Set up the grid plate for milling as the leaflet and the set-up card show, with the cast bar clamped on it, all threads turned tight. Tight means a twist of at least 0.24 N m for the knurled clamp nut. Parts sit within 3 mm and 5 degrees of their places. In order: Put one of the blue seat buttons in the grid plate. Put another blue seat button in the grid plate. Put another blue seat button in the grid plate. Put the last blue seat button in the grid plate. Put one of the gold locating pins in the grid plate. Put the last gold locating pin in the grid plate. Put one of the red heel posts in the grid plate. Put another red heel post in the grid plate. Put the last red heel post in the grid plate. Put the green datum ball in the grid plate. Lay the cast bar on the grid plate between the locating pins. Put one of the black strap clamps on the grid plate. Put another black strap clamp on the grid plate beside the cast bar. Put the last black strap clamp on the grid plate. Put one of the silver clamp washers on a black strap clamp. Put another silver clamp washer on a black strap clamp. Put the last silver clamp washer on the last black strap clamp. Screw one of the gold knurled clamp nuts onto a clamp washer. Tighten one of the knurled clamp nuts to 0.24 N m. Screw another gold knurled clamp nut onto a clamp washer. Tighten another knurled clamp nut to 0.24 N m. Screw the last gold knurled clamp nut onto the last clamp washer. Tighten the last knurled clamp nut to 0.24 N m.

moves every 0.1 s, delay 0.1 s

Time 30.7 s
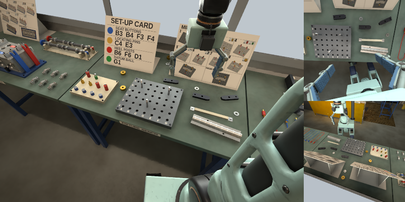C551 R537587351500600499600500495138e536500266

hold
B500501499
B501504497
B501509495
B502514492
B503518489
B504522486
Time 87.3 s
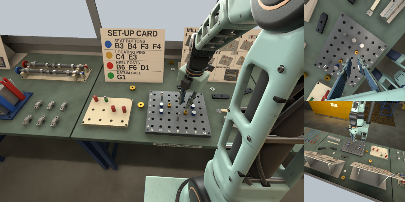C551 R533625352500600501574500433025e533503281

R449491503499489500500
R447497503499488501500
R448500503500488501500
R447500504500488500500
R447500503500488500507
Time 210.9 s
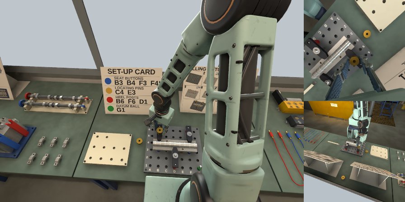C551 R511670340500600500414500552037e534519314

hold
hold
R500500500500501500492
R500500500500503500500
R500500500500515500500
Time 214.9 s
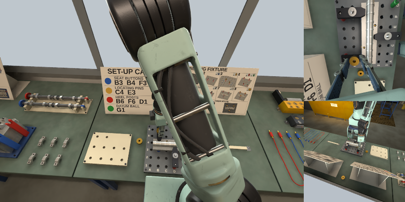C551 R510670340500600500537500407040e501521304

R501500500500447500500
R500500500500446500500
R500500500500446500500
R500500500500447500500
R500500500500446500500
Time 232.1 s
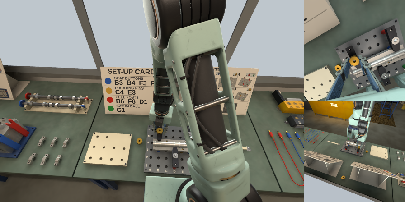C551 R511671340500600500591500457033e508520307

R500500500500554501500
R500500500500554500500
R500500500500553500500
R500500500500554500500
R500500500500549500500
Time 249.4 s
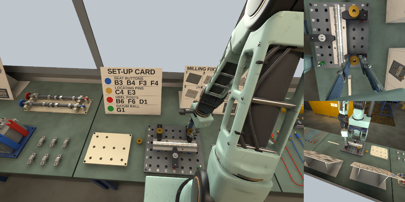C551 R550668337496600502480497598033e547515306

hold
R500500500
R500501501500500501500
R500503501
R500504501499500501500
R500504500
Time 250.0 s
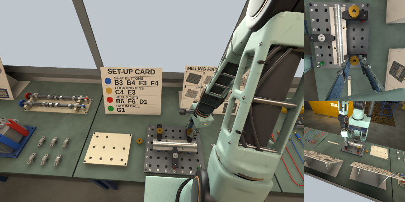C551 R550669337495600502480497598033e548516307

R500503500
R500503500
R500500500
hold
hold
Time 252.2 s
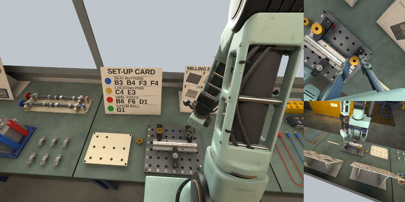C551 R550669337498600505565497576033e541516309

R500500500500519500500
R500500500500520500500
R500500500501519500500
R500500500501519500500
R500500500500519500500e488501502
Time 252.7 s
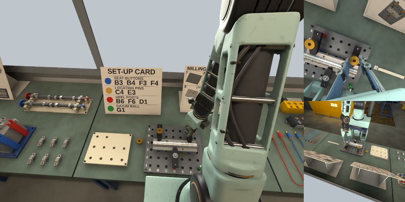C551 R550669337500600506588497548033e537516309

R500500500500519500500
R500500500500519500500
R500500500500519500500
R500500500500518500500
R500500500500519500500
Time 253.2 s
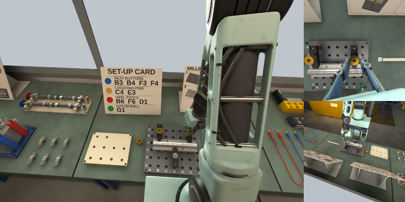C551 R550670337502600505599497514033e531517310

R500500500500519500500
R500500500500519500500
R500500500500519500500
R500500500500519500500
R500500500500519500500e486504502
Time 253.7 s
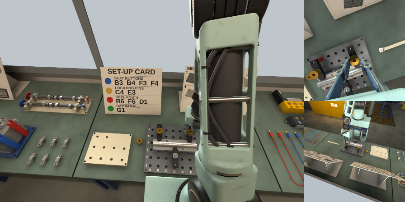C551 R550670337504600504598497478033e525518311

R500500500500518500500
R500500500500511500500
hold
hold
R500500500500500500510
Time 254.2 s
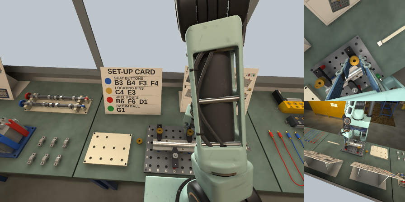C551 R550670337505600503592497462033e521519311

R500500500500500500509
hold
hold
hold
R500500501499500502500
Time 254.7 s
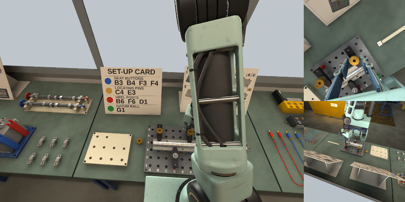C551 R550670337505600503592497462042e521519311

R501500501498500503500
R501501500498500503500
R501501500499500503500
hold
R500500500
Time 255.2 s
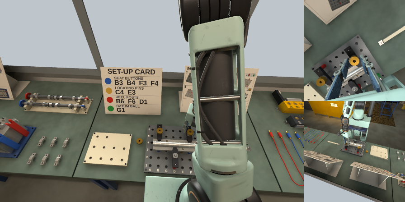C551 R550670338500600501592501462042e523520313

hold
hold
R500500500500486500500
R500500500500472499500
R501500501500461499500e509498498
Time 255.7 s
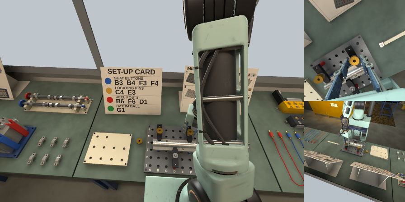C551 R550670337500600501598500481042e525519312

R500500500499454500500
R500500500500452500500
R500500500500452500500
R500500500500451499500
R500499501500450499497
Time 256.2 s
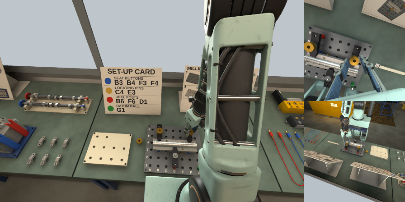C551 R550670338500600500577500564042e533517311

R500500500500451500500
R500500500500451500500
R500500500500452500500
R499500500500451500500e511499498
R500500500500451500500
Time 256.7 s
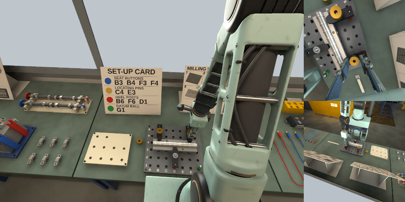C551 R550670338500600500495500600039e541517310

R500500500500452499500
R500500500500458499500
R500500500500467500500
R500500500500481500500
hold
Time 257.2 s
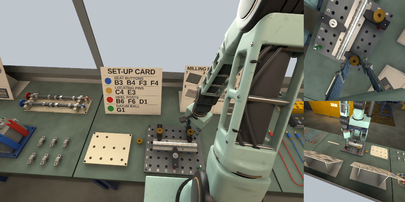C551 R550670338500600500433500574039e546516309

hold
hold
R500500500500500500489
hold
hold
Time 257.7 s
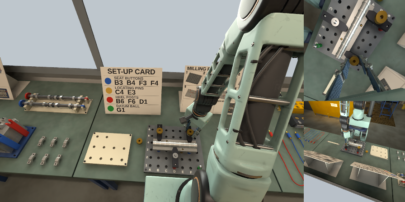C551 R550670337500600500432500574033e546516309

hold
hold
R500500500500500500492
R500500500500503501500
R500500500500515501500
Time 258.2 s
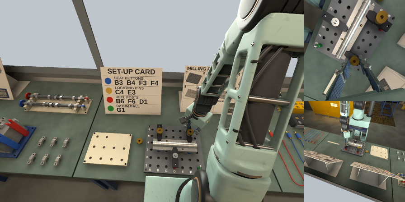C551 R550670337500600500434500575032e546516309

R500500500500529500500
R500500500500542500504
R500500500500550500500
R500500500500554500500e483500503
R500500500501553500500
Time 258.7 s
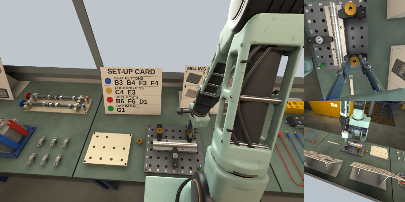C551 R550670337500600500506500600033e540517310

R500500500500553500500
R500500500500554500500
R500500500500553500500e482502503
R500500500500553501500
R500500500501553501500e481503503
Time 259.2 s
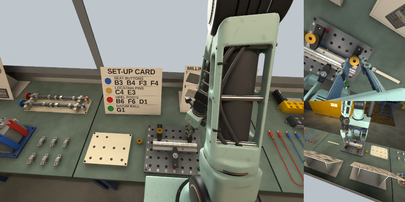C551 R550670337500600500587500549033e532518312

R500500500500554500500
R500500500499553500500
R500500500500553501500
R500500500501553501500
R500500500500553501500
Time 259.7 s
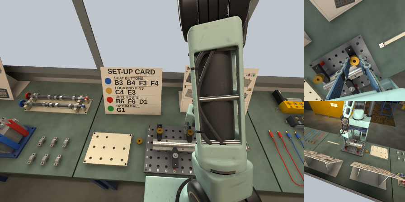C551 R550670338500600500588500453033e521521313

R500500500500554501500
R500500500500553500500e479508502
R500500500500553500500
R500500500500553500500
R500500500500553500500e480510502
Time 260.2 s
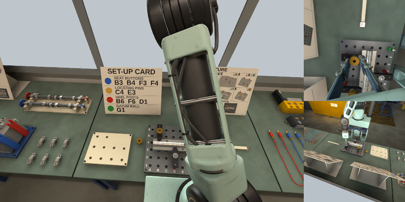C551 R550670338500600500507500400033e510525315

R500500500500554500500
R500500500500554500500
R500500500500553500500e483510502
R500500500500546500500
R500500500500537500510
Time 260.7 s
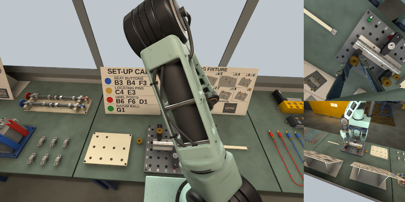C551 R550670338500600500422500438033e501531316

R500500500500520500507
R500500500500507500500
hold
R500500499500497500500
R500500499500485500500e502498499
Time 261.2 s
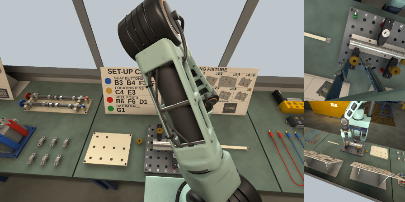C551 R550670338500600500412500452040e500531316

R500500500500471500500
R500500500500458500500
R500500500500450500500e514491499
R501500500500448500500
R500500500500446500500
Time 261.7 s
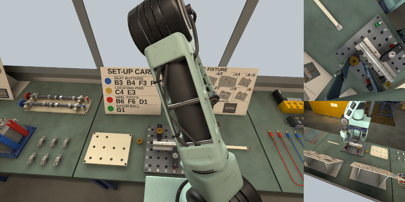C551 R550670337500600500470500404040e506527315

R500500501500445500500e518490497
R500500500500446500500
R500500500500446499500
R500499500500446500500e518491497
R500499500500447500500
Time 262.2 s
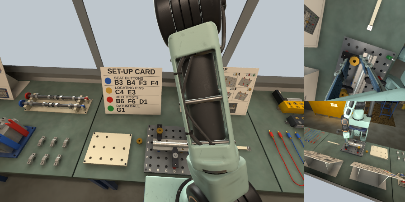C551 R550670338500600500566500425040e517522314

R500500500500447500500
R501500500500446500500
R500500500500447500500e518494498
R500500500500447499500
R500500500500446499500
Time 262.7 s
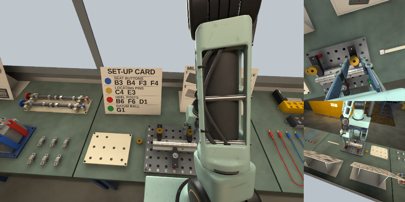C551 R550670337500600500599500516040e527519312

R500500500500447500500
R500500500500448500500
R500500500500447500500e515498497
R500500500500447500500
R500500500500446500500
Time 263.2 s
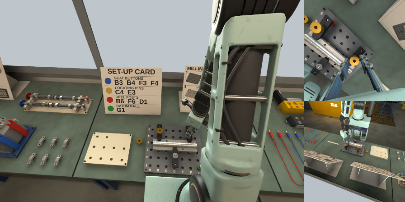C551 R550670337500600500540500592040e537517311

R500500500500447499500
R500500500500448499500
R499500500500447500500
R500500501500455500500
R501500500500464500500
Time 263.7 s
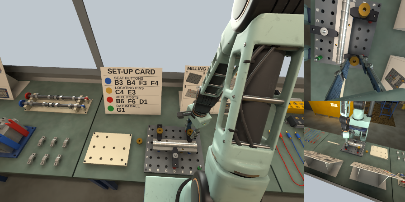C551 R550670338500600500448500585040e545517310

R500500500500479500500
hold
hold
R500500500500500500488
hold
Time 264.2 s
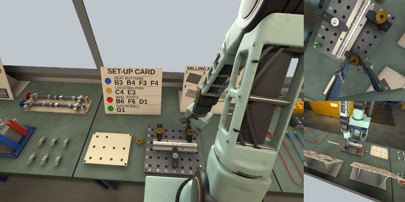C551 R550670338500600500433500574039e546517309

hold
hold
hold
R500500500500501500492
R500500500500503500500
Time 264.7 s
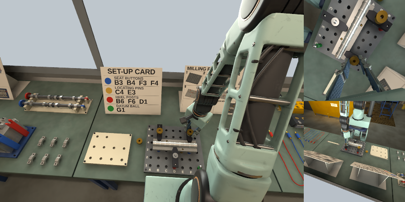C551 R550670338500600500433500574033e546517309

R500500500500515500500e493500501
R500500500500529500500
R500500500500542500500
R500500500500550500500
R500500500500552501500
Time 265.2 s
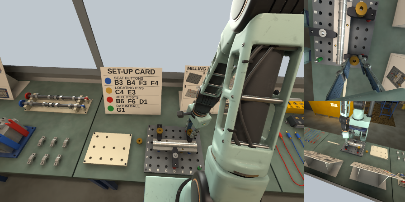C551 R550670337500600500485500599033e541517310

R500500500500554501500e484501503
R500500500500553500500
R500500500500553500500
R500500500500553500500
R500500500500554500500
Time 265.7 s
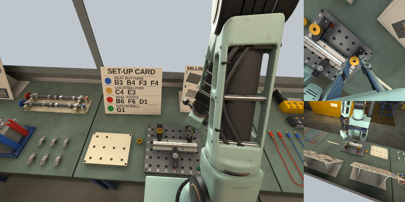C551 R550670337499600500576500565033e533518312

R500500500500554500500
R500500500500553500500e478505504
R500500500500553501500
R500500500500553501500
R500500500500554501500
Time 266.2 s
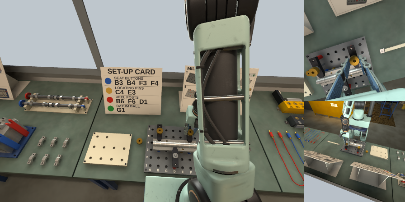C551 R550670337500600500596500470033e523520313

R500500500500553501500e478508503
R500500500500554501500
R500500500500554500500
R500500500500554500500
R500500500500554500500
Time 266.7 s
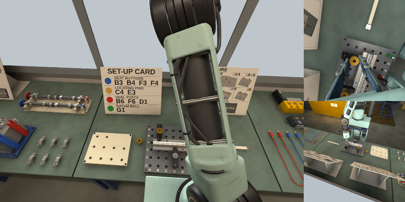C551 R550670337500600500526500404033e511525315

R500500500500553500500e481510503
R500500500500554500500
R500500500500553500500
R500500500501553500500e484510501
R500500500500546500500
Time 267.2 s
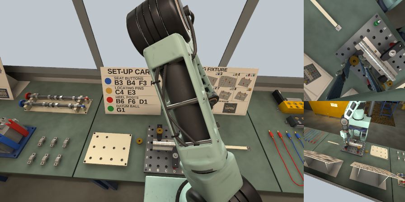C551 R550671338500600500434500425033e502530316

R500500500500538500510
R500500499500522500507
hold
hold
R500500500500497500500
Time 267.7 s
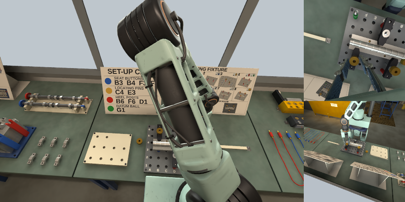C551 R550671337500600500412500453040e500532316

R500500500500485500500
R500500500500471500500e506496499
R500500500500458500500
R500500500500450500500
R501500500500447499500e515490498
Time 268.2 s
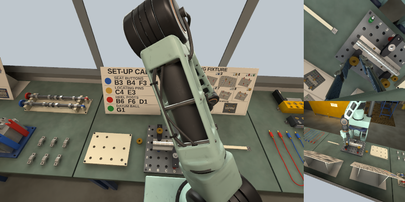C551 R550670337500600500453500412040e505529316

R500500500500446499500
R499500500500446500500e516491498
R500500500500447500500
R500500500500447500500
R500499500500447500500
